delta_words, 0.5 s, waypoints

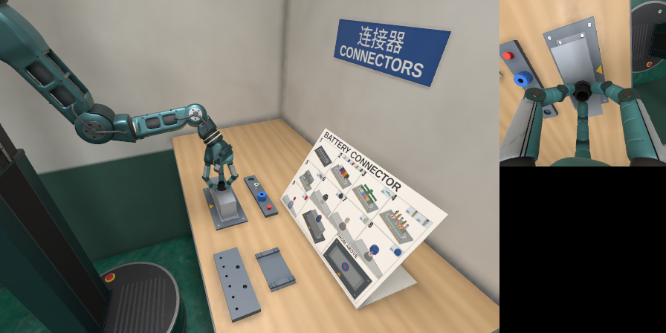R -109 531 682, -1 100 -1, -90 -1 43, 30, tips 0 -23 152, 21 12 153, -20 12 152. Base. Camera 1432, -1 56 83, 100 2 0

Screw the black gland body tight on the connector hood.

R right 1 near 1 ccw 26 close 1t500500499i500500500m500500500 B500500500
